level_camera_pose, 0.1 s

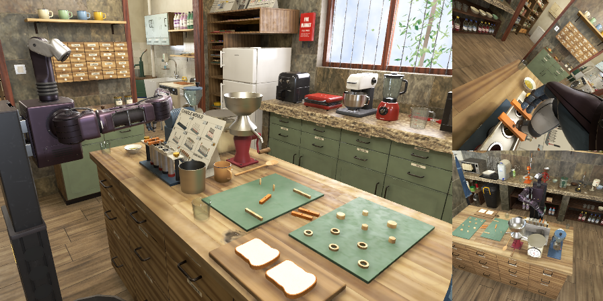R -370 416 1515, 0 100 0, -67 0 74, 20, tips 13 23 105, 20 56 106, 6 55 106, -8 34 56, -18 32 50. Base. Camera 1537, 0 33 94, 100 1 0
R407604629500600500433500574020t500500500i500500500m500500500r500500500l500500500 B500500500

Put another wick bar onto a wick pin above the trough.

R408604628500600500433500574020r500500499 B497453543
